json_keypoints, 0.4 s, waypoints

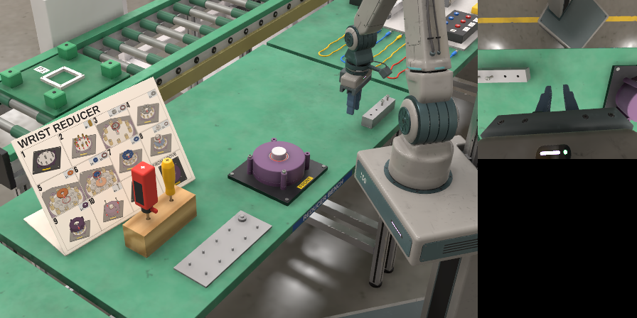R 86 -354 110, 0 1 -100, 74 68 1, 23. Base. Camera 811 1182 1152, -20 -78 -59, -97 25 0
{"arm": {"points": [85.5, -355.7, 229.6, 70.3, -368.9, 109.4, 101.6, -340.1, 109.8]}, "base": [0.0, 0.0, 0.000]}

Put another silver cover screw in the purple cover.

{"arm": {"points": [-46.9, -449.5, 209.2, -62.4, -462.5, 89.0, -29.4, -435.5, 89.4]}, "base": [0.0, 0.0, -0.001]}
